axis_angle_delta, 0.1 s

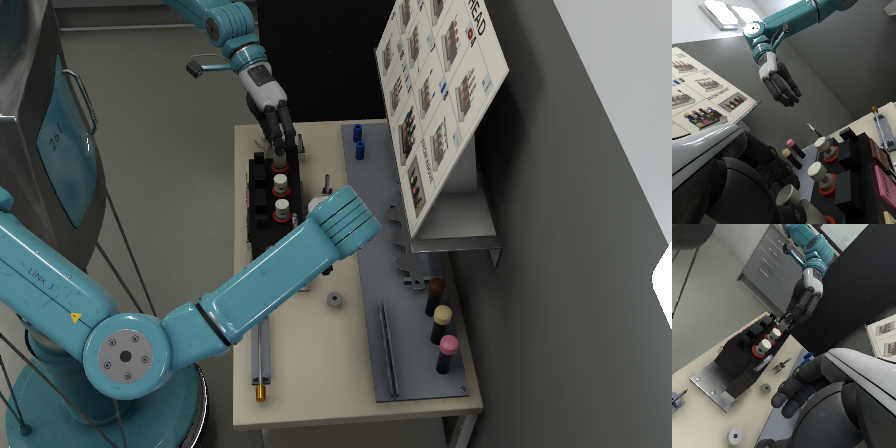R 505 -194 219, 0 0 -100, 1 100 0, 32, tips 15 23 124, 24 70 125, 7 71 125. L 447 82 178, 18 -36 -91, -46 79 -40, 13, tips 15 -33 124, 23 -61 125, 6 -62 125. Base. Camera 447 -846 1075, 7 64 -77, 100 -9 2

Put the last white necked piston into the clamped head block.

right position: 0.0 0.0 0.0; gripper: 3.2; thumb: 0.0 0.0 0.0; index: 0.0 0.0 0.0; middle: 0.0 0.0 -0.1
left position: 0.0 0.0 -1.9; rotation: 0.68 -0.70 0.21 0.1; gripper: 0.0; thumb: 0.2 -1.8 -0.6; index: -0.2 1.0 -0.3; middle: -0.1 0.9 -0.4
base: 0.0 0.0 0.0
